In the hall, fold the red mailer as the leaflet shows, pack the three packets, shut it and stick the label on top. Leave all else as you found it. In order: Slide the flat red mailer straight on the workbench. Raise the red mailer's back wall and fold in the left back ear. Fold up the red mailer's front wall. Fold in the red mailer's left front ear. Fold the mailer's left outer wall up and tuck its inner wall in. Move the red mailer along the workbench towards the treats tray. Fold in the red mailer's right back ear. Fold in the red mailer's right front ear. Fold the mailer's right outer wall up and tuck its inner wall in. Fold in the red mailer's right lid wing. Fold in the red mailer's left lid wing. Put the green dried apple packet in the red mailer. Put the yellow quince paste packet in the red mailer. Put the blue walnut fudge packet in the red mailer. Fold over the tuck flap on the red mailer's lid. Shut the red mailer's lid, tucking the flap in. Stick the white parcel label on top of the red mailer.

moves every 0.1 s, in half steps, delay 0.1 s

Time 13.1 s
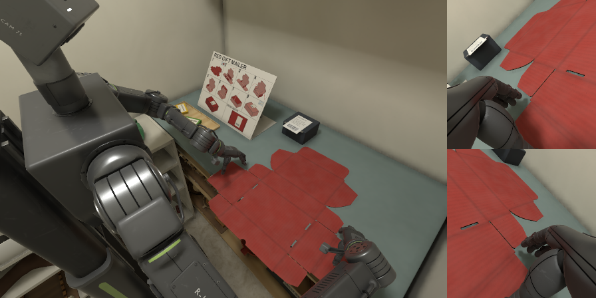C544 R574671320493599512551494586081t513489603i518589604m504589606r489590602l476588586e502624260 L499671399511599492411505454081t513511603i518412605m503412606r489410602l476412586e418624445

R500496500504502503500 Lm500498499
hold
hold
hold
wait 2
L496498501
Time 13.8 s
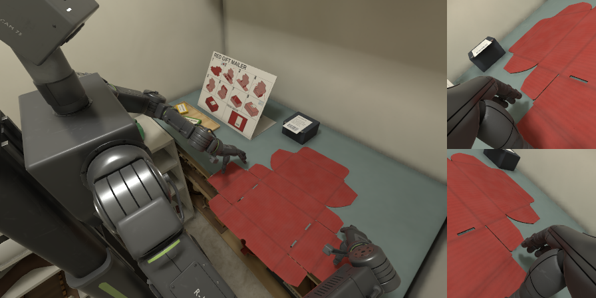C544 R574671320492599513552493585081t513489603i518589604m504589606r489590602l476588586e502624260 L499671399512599491412507453081t513511603i518412605m503410605r489410602l476412586e418624445

hold
hold
hold
L498500500 B499499501
B492495505
B479487514
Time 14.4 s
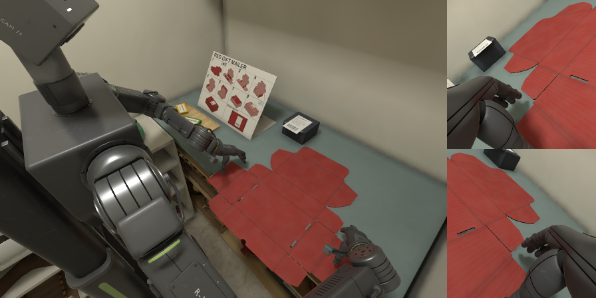C544 R574671320492599513552493585081t513489603i518589604m504589606r489590602l476588586e502624260 L499671399512599491412506453081t513511603i518412605m503410605r489410602l476412586e417624445

B466478523
B459473528
B459472527
B465477523
B477485516
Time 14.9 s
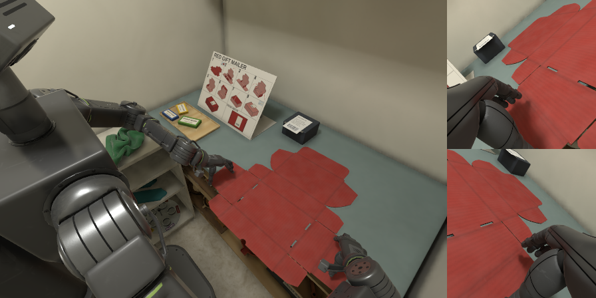C544 R567670312491599513544492589081t513489603i518588604m504589606r489590602l476588586e501624248 L485670384513599492416507446081t513511603i518412605m503410605r489410602l476412586e402624426

hold
hold
hold
hold
hold
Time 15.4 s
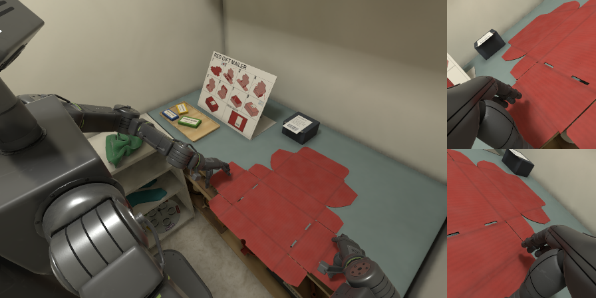C544 R567671313490599512543493590081t513489603i518588604m504589606r489590602l476588586e501624244 L484671384513599492417506444081t513511603i518412605m503410605r489410602l476412586e397624420

hold
hold
hold
hold
hold
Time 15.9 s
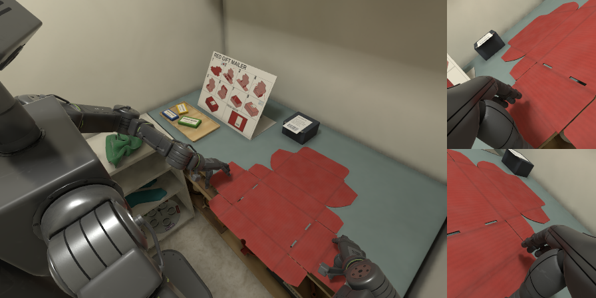C544 R567671312490599512543493590081t513489603i518588604m504589606r489590602l476588586e501624244 L484671383513599492417506444081t513511603i518412605m503410605r489410602l476412586e398624419

hold
Le497508495
Le483532477
Le470558457
Le464572439
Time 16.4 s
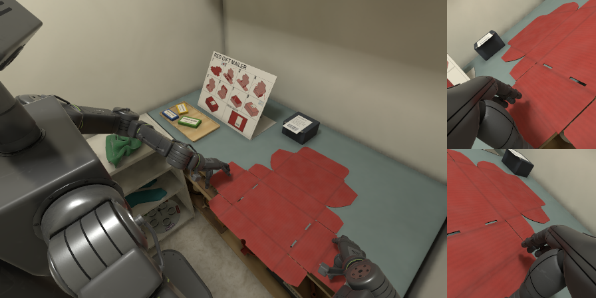C544 R567671312490599512543493590081t513489603i518588604m504589606r489590602l476588586e501624244 L484671383513599492417506444081t513511603i518412605m503410605r489410602l476412586e397626418

Le462576429
Le467574419
Le471570410
Le478554422
hold
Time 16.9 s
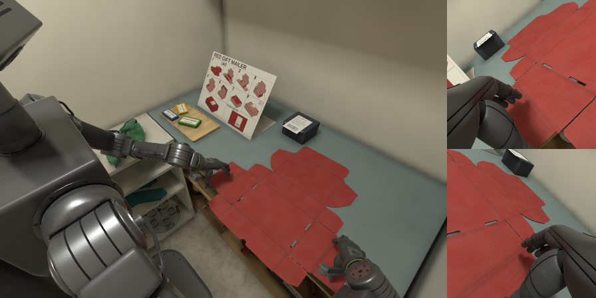C544 R567671312490599512543493590081t513489603i518588604m504589606r489590602l476588586e501624244 L484671383513599492417506444081t513511603i518412605m503410605r489410602l476412586e389641403

hold
hold
hold
hold
R470498521508506508500 L511492513485498494500t500499500i500499500m500501500r500501500l500501500
R443500545518512517500 L522486526470496488500t500498501i500501500m500503500r500503500l500502501
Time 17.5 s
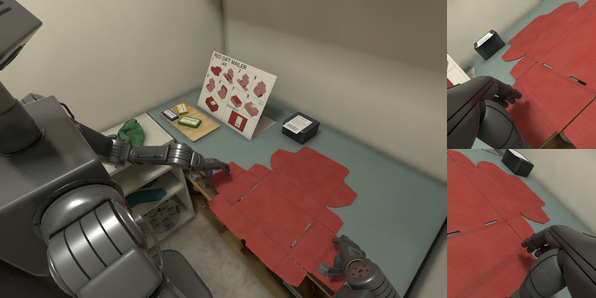C544 R567671312490599513543493590081t513489603i518588604m504589606r489590602l476588586e501624244 L484671383513599492417506444081t513511603i518412605m503410605r489410602l476412586e388645397

R420502562525518523500 L531482539459494483500t500492502i500504501m500504500
R415502567527520525500 L533480541457492481500t500497501i500502501r500502500
R415500565527520525500 L533480541457492481500r500501500l500502501
R415502565526520527500 L533482541457492481500t499500500i500501500r500502500l500500501
R415502565527518525500 L533482541455494480500t500499500m500501500l500502501
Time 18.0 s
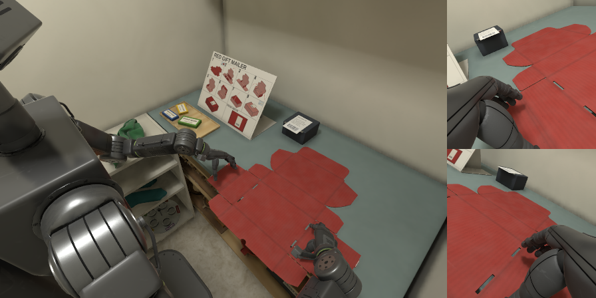C544 R550671326477592532556486581081t513489603i518588604m504589606r489590602l476588586e494630243 L491667390525590465420498440080t513506604i518414605m503414605r490413602l476415587e387643400

R415502567527518525500 L533482541455494480500t500498500m500503500r500502500l500499500
R415502565527518525500 L533482541455492480500t500497500i500501500m500502500r500502500l500502501
R415502565526520527500 L533482541457492481500t500490501i500505501m500504500r500503500
R413504565526520527500 L533484539457492481500t500498500i500501500m500501500
R418506564525518525500 L533484539457492481500t500491501i500505501m500504500r500503500l500501501
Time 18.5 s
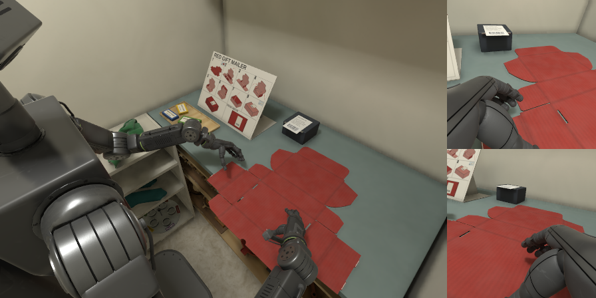C544 R532672341466578553570484569081t513489603i518588604m504589606r489590602l476588586e482639246 L499663397538569439422489438069t513500605i518418606m503418605r490417602l477418589e389642402

R435520552518512517500 L533484539455492480500t500503499i500500499m500502500
R456534536513506507500 L533486539455492482500t500498500i500501500r500503500l500501501
R475532516515502491500 L533486539457492483500t500489500i500505500m500504500
R485518502522500479500 L533486539457492483500t500500499i500502499m500502500r500502500l500502501
R491506494526500470500 L534486537457492481500t500497500i500502500m500502500
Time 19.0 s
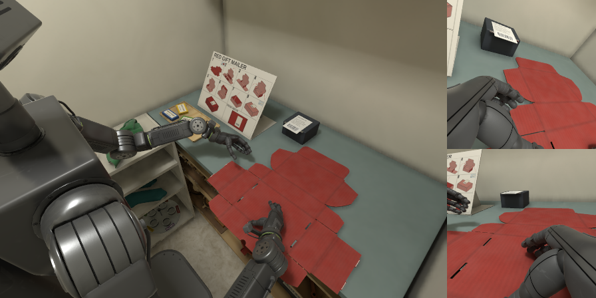C544 R521676350465568565576480562081t514489603i518588604m504589606r490590602l476588586e471645251 L507659406549540423423478439059t513493605i518422606m503422605r490421602l477420590e395640403

R492506492529500468500 L534486537457492481500t500506499m500501500r500502500l500501501
R494506492531500467500t497500500 L536486538457492481500i500501500r500502500
R492506492531500467500t496501500 L532488535459494483500
R493506494531500467500r498498501 L523492522470496488500t500501500
R493504494531502469500t494500500e442524558 L515496508
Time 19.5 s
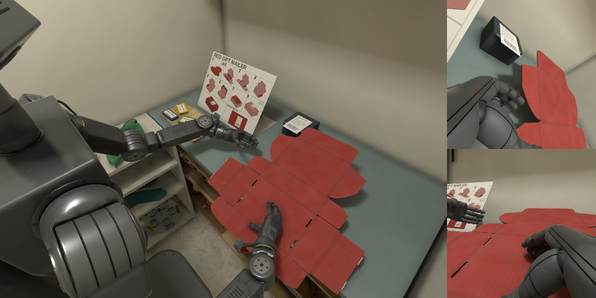C544 R520676349480558579567450554081t516489603i518588604m504589606r491591602l476588586e461649253 L515655414557507418423470444062t512498604i518424605m503423605r490423602l477422591e406639400

R495504497522502477500e465516541 L524500479
Rt493501500r498497501 L542502455
Rr498497501 L559504437
Rt494501500 L565504430
Rt494501500 L566504428
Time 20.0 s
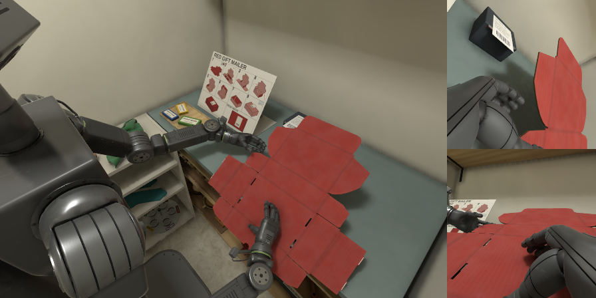C544 R519676348487551585561436547081t514489603i518588604m504589606r490591602l476588586e453652260 L523655407557503418423469445062t512498605i518424605m503423605r490423602l477422591e413638396

R502502500498500500500t493501500r497497501 L560500433e544486474
R503502503489500510500r497496501 L534486447503502497500e518492492
R507502506479500519500 L505472464506506493500e492502506
R507502506475500525500t492501500 L485480478508506492500
R507502506478500523500 L480496481511504488500
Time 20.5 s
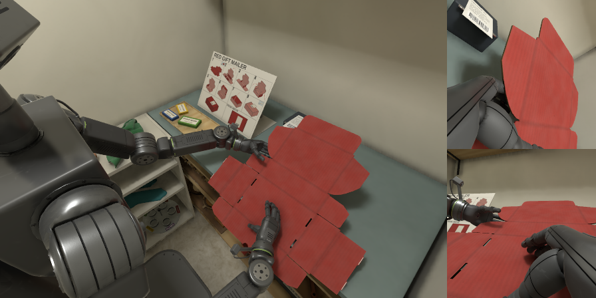C544 R519676349483556581565444551081t514489603i518588604m504589606r491591602l476588586e456650257 L531653395556503417421472446062t512498605i518423605m503423605r490423602l477422591e420636392

R507502506481500520500t493501500 L482512483514504487500
R507504506481498518500r495495501 L482520483516502487500
R505504505481498518500 L482520483516502487500i500505501
R505506505481498520500t496503501 L481520479516502485500i500506501
R505506505482498520500t497504501r494497502 L474512471516502485500i500508501
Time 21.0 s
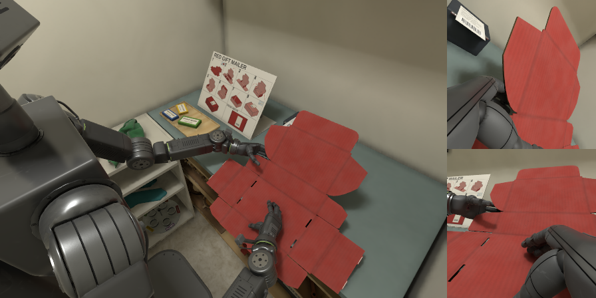C544 R520676349475563573572461558081t510487602i518588604m504589606r492589601l477588586e468645248 L528656392555508417418485445064t512498605i518419605m503423605r490423602l477422591e416640390

R505506505480498522500t498505502 L466504463516502487500i500509501
R504506507477498527500t498506502r493498502 L457494456516500487500
R506508508472500530500t498506502r493499501 L456490454516500487500i500510501
R505508505478500523500t498506502r493499501 L456492456518500486500
Rt499506502 L455498458520498485500i501508500e444524484
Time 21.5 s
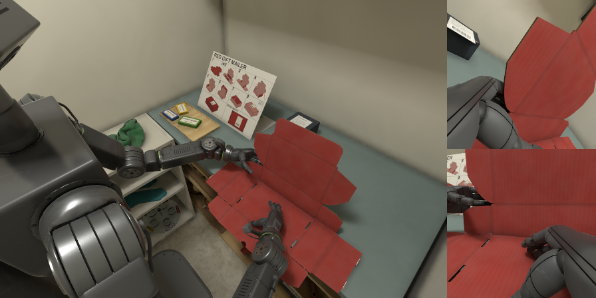C544 R521676350462569562577486563081t511488603i518588604m504589606r491589603l477588586e480640247 L519656383556514418417501444062t512498605i517424605m503423605r490423602l477422591e405647384

Rr493499500 L455506458525496482500i501506500e442522483
Rr492500500 L455512458528492480500l500501500e444522478
Rt500503501 L457520458531492483500e446520476
Rt500502501 L459526459532490487500i500503500l500502501e448516478
Rr491500500 L460532461533490492500i500501500l500500501e448514477
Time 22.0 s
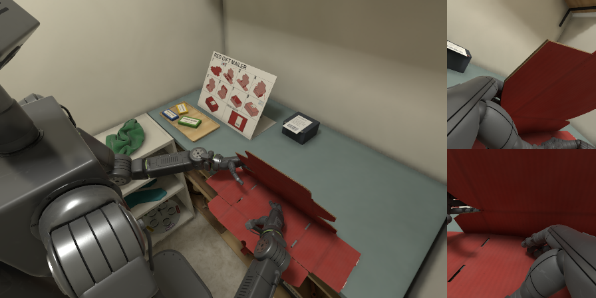C544 R521675350462569561577487563081t511492604i518588604m504589606r491589602l477588586e480640247 L511658375561522424421521443060t512498605i518428605m503423605r490423602l477422590e395651381

Rt500501500 L462532464531488493500i500499500e454512472
Rr491501500 L473524475521492497500i500496500
R500508500t500498500 Li500496500
Li500496500l498500500
Rt500497500r491500500 Lr500503500l497499500
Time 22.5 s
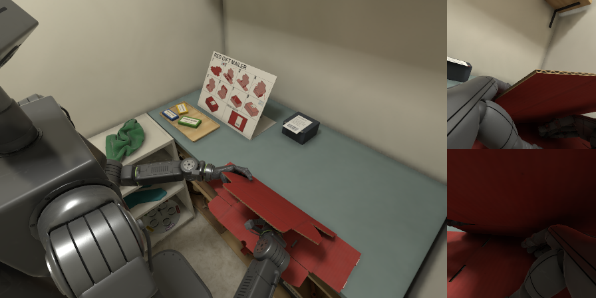C544 R521676350462569561577487563081t512491604i518588604m504589606r490590602l477588586e480640247 L506663370567532433425534443061t512498605i518425605m503423605r490421602l479424591e386653377

Rt501499500 L500504500498500500500
Rt501499500 Lr500504501l496498499
Rr492501500 Lr500505501l496498499
L501502502l496498499
L507500506499500504500r500506500l496497499
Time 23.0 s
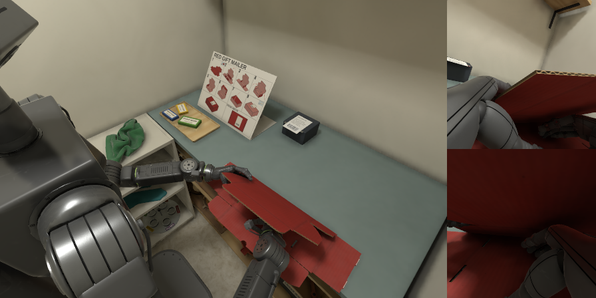C544 R521675350462569561577487563081t513490603i518588604m504589606r489590602l477588586e480640247 L505663370567532433426535443062t512498605i518424605m503423605r490421602l478424591e386653376

L526486527494500515500e522488545
L548472554491498529500l495496499e547482551
L558476572492492539500r500505500e563482537
Rr493497501 L553494577497486545500l494494498e561482522
Rr494494502 L537518573503480546500r499504500l493493497e551482519
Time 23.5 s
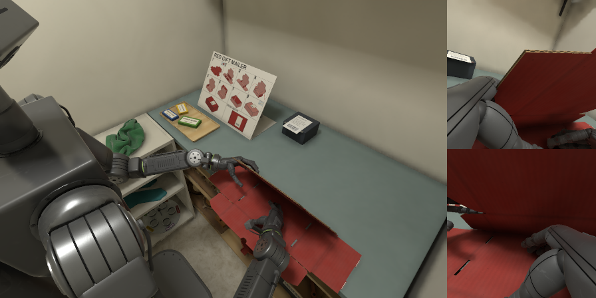C544 R521676351462569561577487563081t513490603i518588604m504589606r488595601l477588586e480640247 L513659378562540432422521441062t512498605i518423605m503423605r490424602l480423591e392651383

Rr494494502 L527528565510478544500l497498499e542482523
Rr494493502 L507530555517482539500r499500500l501501500e524484529
Rr494493502 L489528545526486535500r500498500l501501500e506486533
Rr495492502 L475520533531492533500r500497500l501500500e496486534
Rr495491502 L470514519531494531500e492486531
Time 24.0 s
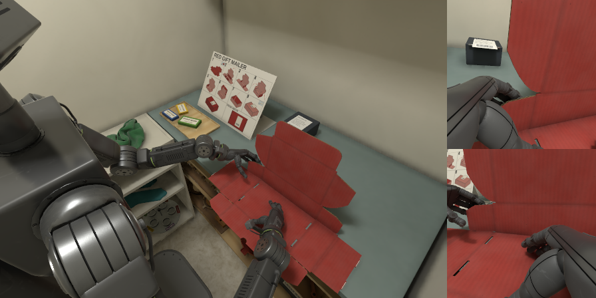C544 R521676351462569561577487563081t513490603i518588604m504589606r488594601l477588586e480640247 L515667391553567448427505432062t512498605i518423605m503423605r489425602l476424591e400647390

L469504500531494531500i499501500l500498499e498492518
Rr495490503 L472494481531494531500i499502500e506494510
L480484464531496531500e520490509
Rr496489503 L490482456529500530500e536484511
R499508498 L504482453529506530500e552476513
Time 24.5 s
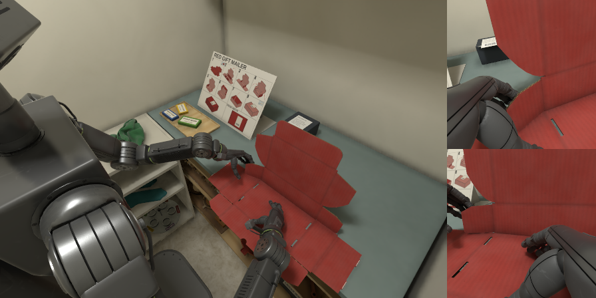C544 R521676351462569561577487563081t513490603i518588604m504589606r489592601l477588586e480640247 L509667389539585466429504430063t512498605i517422605m503423605r489424602l477425592e400645392

Rr496489503 L514482452529512530500i501503500e565466519
Rr496489503 L529484452530516528500e580454518
Rr496489503 L540488455530516526500e587446514
Rr496489503 L551496461532518520500e589448500
Rr496488503 L557504469535520517500i502501500
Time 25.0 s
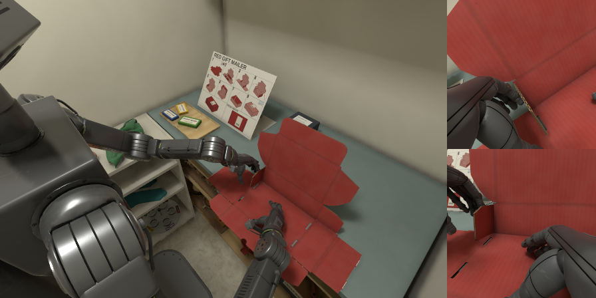C544 R521676351462569561577487563081t513490603i518588604m504589606r489591602l477588586e480640247 L514664380518597484422504437061t512498605i517425605m503423605r489424602l477425592e414638396

L561516480537522509500
Rr496488503 L562522491534524503500e557466479
L544520499525518498500i501498501e537472491
L522510502513512497500
L506504493504514499500e508486510
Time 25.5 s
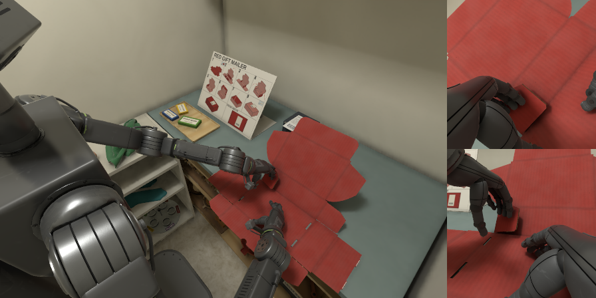C544 R522676351462569561577487563081t513490603i518588604m504589606r490591602l477588586e480640247 L526668378512599507413513452061t512498605i519425606m503423605r489424602l477425592e430628392

Rr496487503 L500502484499524504500i500498500e502486515
L498504475497534505500e502486517
L497504472496538507500
L497504470496540507500i499499499
L497504470498540510500i499499499
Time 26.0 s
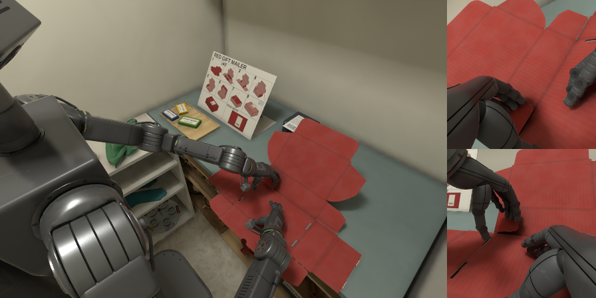C544 R522676351462569561577487563081t513490603i518588604m504589606r489591602l477588586e480640247 L526669373509599504405510470062t512498605i518424606m503423605r489424602l477425592e430626395

L497504470498538510500
Rr496486503 L499504473498538508500
L498512477498534508500i500501500
L498522485499530506500r501499500
L498530491499528504500
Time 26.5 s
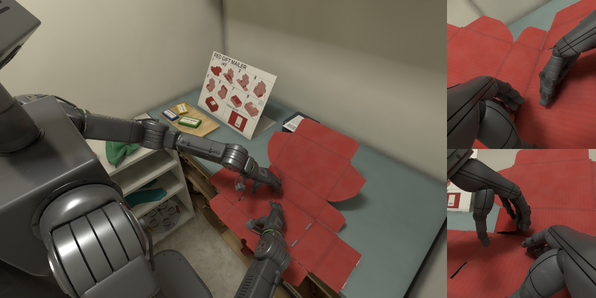C544 R522676351462569561577487563081t513490603i518588604m504589606r489591602l477588586e480640247 L526671367503600501400503498062t512498605i518423605m503423605r489424602l477425591e431624396

L500534494499526504500
Rr496486503 L500534494499526504500l500497499
L498534493499524504500e513490497
L497524495500518502500l500496499e510488501
Rr496485503 Le506492501
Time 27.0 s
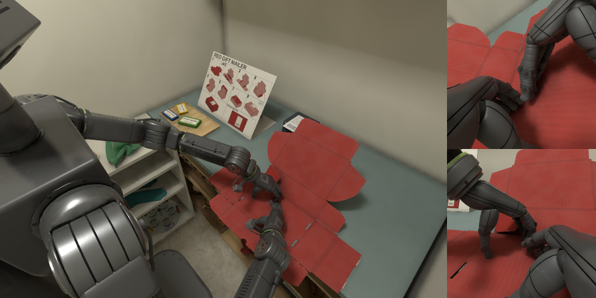C544 R521676351462569561577487563081t513490603i518588604m504589606r489591602l477588586e480640247 L526677365500600500402500518062t513499604i518424605m503424604r490423602l477422591e434621396

Lm501500501l499500500
Rr497485503 Ll499500500
hold
Lt500498500
Lm502500502
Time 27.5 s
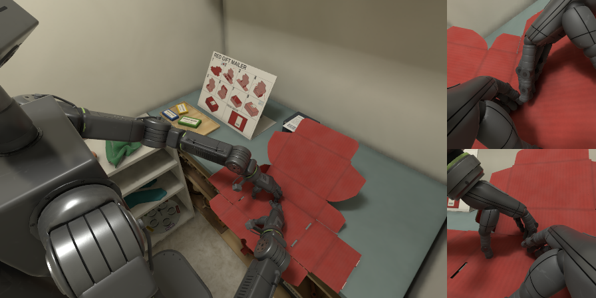C544 R521676351462569561577487563081t513490603i518588604m504589606r490590602l477588586e480640247 L526677365500600500402500520062t513499604i517424605m503424604r490423602l477423591e434621396

Li501499501
hold
R491500496495500503500t500503501i500496501m499497500r498490501l500497502 Lt499497501
R477480486495500497500t500509501i500491501m499491499r500489500l500493504
R459464475495502486500t500511501i500488500m500489499r500488500l500491504
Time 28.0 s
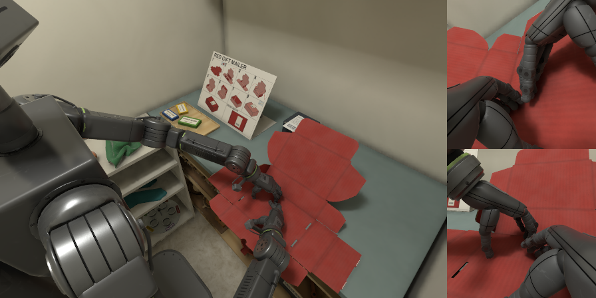C544 R521675350462570561577487563081t513491604i518585606m503588606r489587602l477587587e480640247 L526677365501600500402501520063t513499604i518423606m504424605r490423602l477423591e434621396

R446468468496506474500t500512500m500489499r500489500l500490504 L496518501i499498499
R438484468497508464500t500511500i500492499m500488500r500488500l500491503 Lt499493501i499500500m500501501
R434496469496508458500t500512500i500490500m500487501r500489500l500490502 Lt500486500i499504500m500503500
R434500469497508454500t500506500i500494500m500495500r500495500 Lt500479499i500508501m500505500
R436500469497510454500t500504500i500495500m500495500r500496500 Lt501478499i500508501
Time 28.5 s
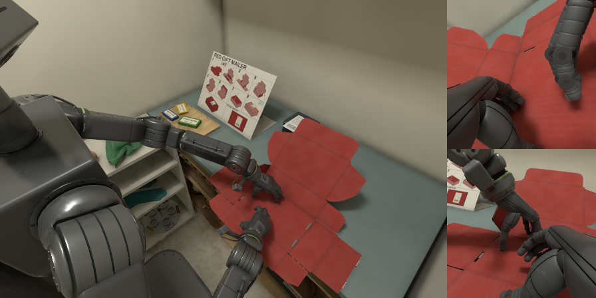C544 R509671343482578560575471560048t513509605i518569605m503569605r489568602l477571592e465640240 L526677365501600500402501520062t513499605i517424606m503424605r490423602l477423591e434621396

R436500469497510454500i500499500m500499500r500498500l500498500 Lt501480499i500507500
R436500469497510454500t500512499i500494500m500496500 Lt501487500m500502500
R438502468497508454500t500502500i500498500m500499500 Lt500495500i500505500m500499500
R444512467499508454500t500509499i500494500m500496500 Lt500499500i500502500m500498500
R451524467501506455500t500496500i500501500m500501500 Lt500502500i501500500
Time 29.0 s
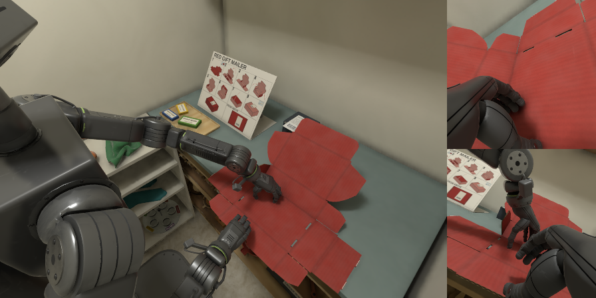C544 R496671336515580559565447555036t513516604i518564605m503565605r489566602l477568592e437638237 L526677365500600500402500520050t513490605i517427606m504428605r490423602l477423591e434621396

R457534466503506455500m500501500 Lt500503500m500498500
R461538467505504456500i500503500 Lt500504500i501499500m500498500
R465544468507504454500 Lt500504500i500498500
R472556472511504457500 Lt500505500
R483584485520502462500 Lm500498501
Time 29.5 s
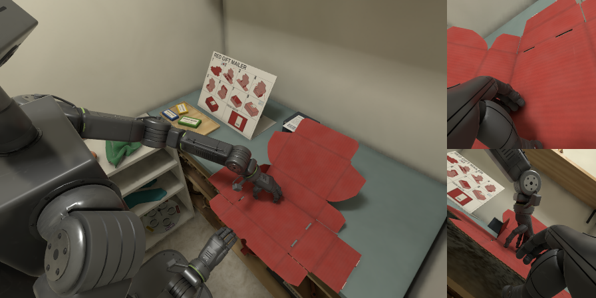C544 R488678329543567560545426551040t513513604i518565605m503566605r489566602l477568592e423632237 L526677365500600500402500520052t513491604i517427606m504425605r490423602l477423591e434621396

R503598505526502470500
R536578536521500481500
R557538554 Lt500506500i501497500m500499500
R545492542500500500500
R520460518495500503500
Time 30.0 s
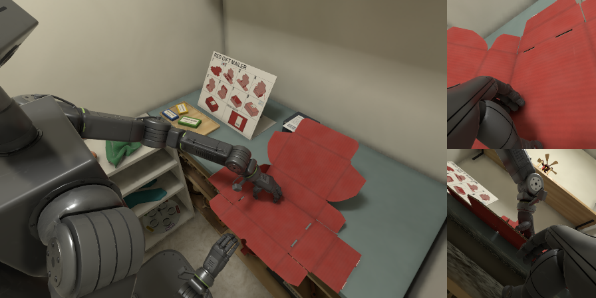C544 R493692334554550568531413539040t513513604i518565605m503566605r489566602l477568592e431643248 L526677365501600500402501520052t513491604i517427606m504426605r490423602l477423591e434621396

R503440503492500506500 Li500497500
R503434503490500508500
R508432508487500511500
R513434514484500513500m500505501
R520434518482498516500m500506501
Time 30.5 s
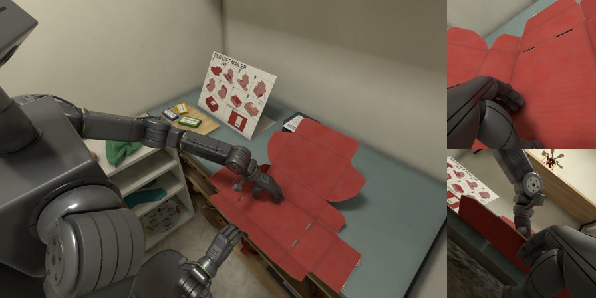C544 R495679335551559563537419546038t513513604i518565605m504562605r489565602l477568592e427639243 L526677365501600500402501520053t513491604i517427606m504425605r490423602l477423591e434621396

R525438523479498517500m500507501
R532444529475496518500r500502500
R537454534472494520500m499507500
R544466538472492520500r500501500
R545478540472492520500m499508501
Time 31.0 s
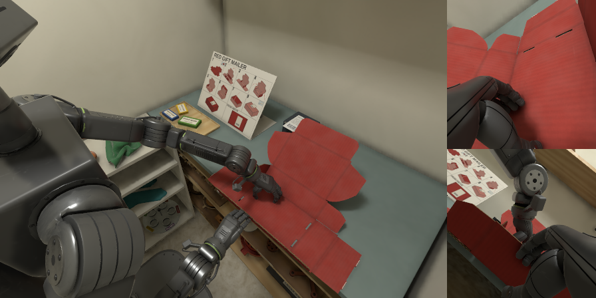C544 R501669340540574553545433559039t513513604i518565605m503563605r489566602l477568592e429640244 L526677365501600500402501520053t513491604i517427606m504425605r490423602l477423591e434621396

R547490541472492520500
R547500543475492518500e579540545
R547510541477492517500e581536547
R542516537480492514500m500505501
R529514526
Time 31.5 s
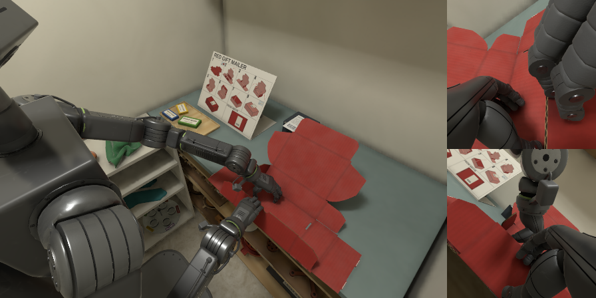C544 R511668349526588539549453574040t513513604i518565605m503566605r489565602l477568592e448649253 L526677365501600500402501520053t513491604i517427606m504425605r490423602l477423591e434621396

Rm501505501
hold
hold
R511470505496504509500
R521444507493506519500t500503500i500497500m500500501r500497500l500499500
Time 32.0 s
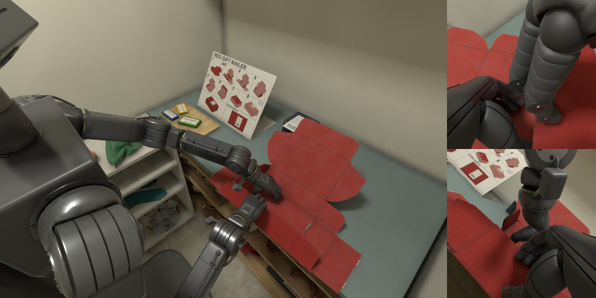C544 R512669350524590537549456575040t513513604i518565605m504566605r489566602l477568592e451650255 L526677365501600500402501520053t512491604i517427606m504425605r490423602l477423591e434621396

R528448495489510528500t500505500i500495500m500496500r500495500l500497500
R528480480487510534500r500495500
R527504468484510537500t499500500i500495500m500494499r500495500l500497500
R526516463484508537500t499499500i500495500m500495500r500495500l500497500
R524518463486506538500i500495500m500495500r500495500l500497500
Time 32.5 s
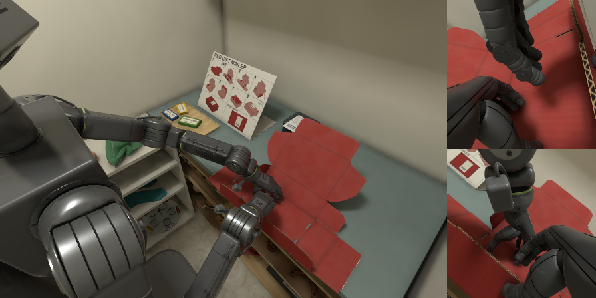C544 R517663347505596528561475575033t513515605i518559605m504561605r489560602l477564592e460651260 L526677365501600499402501520053t513491604i517427606m504425605r490423602l477423591e434621396

R521520464488506538500i500495500m500495500r500495500l500496500e551486486
R519520468490506539500i500495500m500495500r500495500e558480475
R518520469490506539500i500495500m500495500r500495500l500496500e566472469
R518518469490504539500i500495500m500495500r500495500l500495500e566468467
R516518471491504537500i500495500m500495500r500495500e561466470
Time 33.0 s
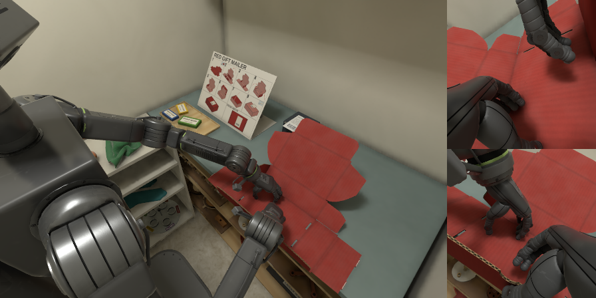C544 R521667339478595521568500573027t513513605i518552605m504554605r489552602l477559592e471648256 L526677365501600499402501520053t513491604i517427606m504425605r490423602l477423591e434621396

R512512478494502525500i500495500m500495500r500495500l500494500e543476478
Ri500495500m499495500r500495500l500494500
Ri500494500m499495500r500494500l500494500
Rm500495500l500494500
Rm500495500l500494500
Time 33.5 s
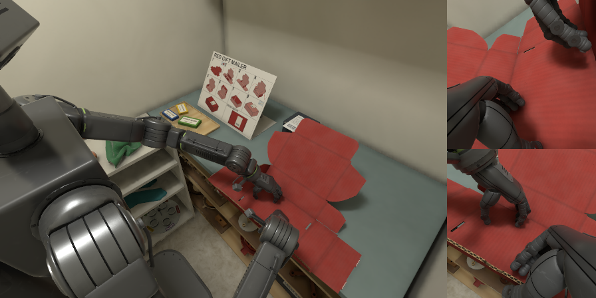C544 R522669336465592518568512572019t513514605i518544606m503546605r489544603l477550592e479643252 L526677365501600499402501520053t513492604i517427606m504425605r490423602l477423591e434621396

Rt501513498i499495497m500499498r500496500l500491500
Rt502527493i499489494m500497497
Rt504537486i499484491m501494496l500496499
Rt504532485i499486492m501493496
Rt504530485i498482491m501492497r502493496l500499500
